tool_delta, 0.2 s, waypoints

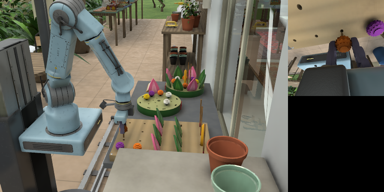R -89 573 996, -1 100 0, -13 0 -99, 31. Base. Camera 629, 0 40 92, 100 1 0

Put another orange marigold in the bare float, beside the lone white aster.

R500500499500500500497 B500500500
